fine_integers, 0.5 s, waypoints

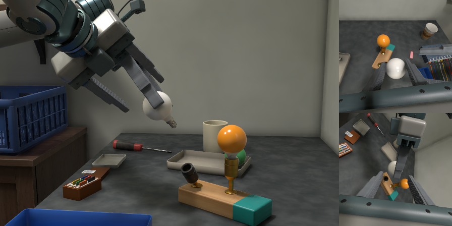R 610 137 260, 47 69 -55, 77 -1 64, 76. L 648 197 226, 56 -36 -75, -24 -93 27, 58. Camera 669 -603 345, 0 98 -17, 100 0 -1
60985,13695,25989,-16485,-21730,-14649,7595,64808,19737,22592,26488,-2061,8956,5845

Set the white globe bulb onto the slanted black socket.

61256,14599,26269,-16134,-22264,-14649,7595,64493,18427,23196,26295,-2341,8779,4863
